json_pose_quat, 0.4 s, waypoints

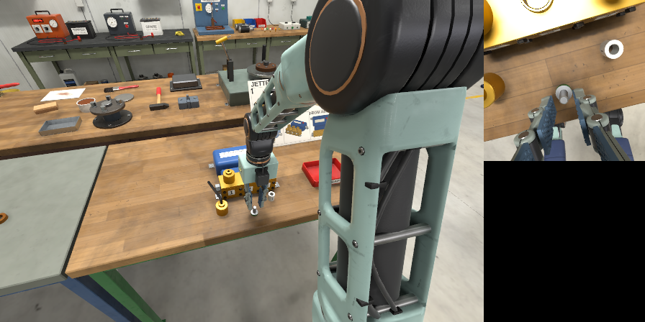R 434 75 942, 0 0 -100, 22 -98 0, 26. Base. Camera 4 132 1487, 76 -2 -65, -3 -100 0
{"arm": {"position": [0.434, 0.075, 0.942], "rotation": [0.000, -0.994, -0.110, 0.001], "gripper": 0.026}, "base": [0.000, 0.000, 0.000]}

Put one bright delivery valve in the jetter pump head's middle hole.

{"arm": {"position": [0.434, 0.076, 0.921], "rotation": [0.001, -0.993, -0.115, 0.001]}, "base": [0.000, 0.000, 0.001]}
